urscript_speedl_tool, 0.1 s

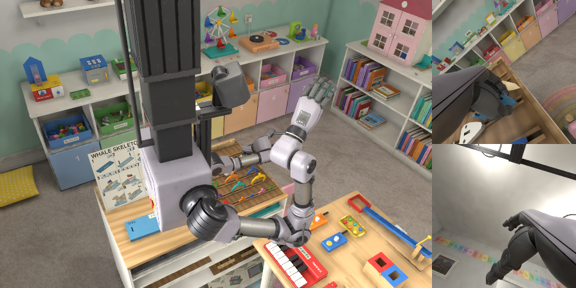R 330 588 960, 63 -4 78, -1 -100 -4, 96, tips 15 -12 123, 26 105 124, 5 106 125, -16 106 122, -40 102 103. L 226 1331 1482, 0 100 0, 45 0 -89, 21, tips 15 -29 125, 22 -64 126, 5 -64 125, -11 -40 67, -27 -38 59. Base. Camera 1388, 1 64 77, 100 -2 0

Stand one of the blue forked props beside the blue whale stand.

speedl(in_tool([0.000, 0.000, 0.000, 0.00, 0.00, 0.00]), a=5) # right
rq_move(0) # right
set_thumb([0.000, 0.000, 0.000]) # right
set_index([0.000, 0.000, 0.000]) # right
set_middle([0.000, 0.000, 0.000]) # right
set_ring([0.000, 0.000, 0.000]) # right
set_little([0.000, 0.000, 0.000]) # right
speedl(in_tool([0.000, 0.000, 0.000, 0.00, 0.00, 0.00]), a=5) # left
rq_move(209) # left
set_thumb([-0.001, -0.029, 0.000]) # left
set_index([-0.003, 0.028, 0.005]) # left
set_middle([0.000, 0.018, -0.001]) # left
set_ring([0.000, 0.000, 0.000]) # left
set_little([0.000, 0.000, 0.000]) # left
set_base([0.000, 0.000, 0.00])
